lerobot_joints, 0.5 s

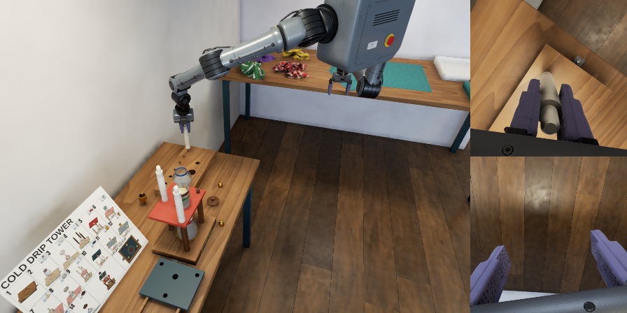R joints -6 -11 38 107 -38 -97 35, 330 -380 910, 0 1 -100, 58 82 0, 94. L joints 51 62 -81 60 -48 4 -121, 478 560 906, 19 -8 -98, -44 -90 -1, 23. Torso joints 606. Base. Camera -756 1049 1763, 66 -42 -62, -54 -84 -1
{"right_j1.pos": -5.9, "right_j2.pos": -10.8, "right_j3.pos": 37.7, "right_j4.pos": 106.9, "right_j5.pos": -38.3, "right_j6.pos": -97.4, "right_j7.pos": 34.5, "right_grip.pos": 100, "left_j1.pos": 50.6, "left_j2.pos": 62.5, "left_j3.pos": -81.1, "left_j4.pos": 59.7, "left_j5.pos": -47.7, "left_j6.pos": 3.9, "left_j7.pos": -121.0, "left_grip.pos": 24, "t1.pos": 606.3, "forward.pos": 0.0, "left.pos": 0.0, "turn_left.pos": 0.0}

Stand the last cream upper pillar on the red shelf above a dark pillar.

{"right_j1.pos": -5.9, "right_j2.pos": -10.7, "right_j3.pos": 37.7, "right_j4.pos": 106.9, "right_j5.pos": -38.3, "right_j6.pos": -97.4, "right_j7.pos": 34.6, "right_grip.pos": 100, "left_j1.pos": 46.4, "left_j2.pos": 83.0, "left_j3.pos": -78.9, "left_j4.pos": 83.5, "left_j5.pos": -46.5, "left_j6.pos": 3.7, "left_j7.pos": -116.5, "left_grip.pos": 12, "t1.pos": 606.3, "forward.pos": 0.0, "left.pos": 0.0, "turn_left.pos": 0.0}
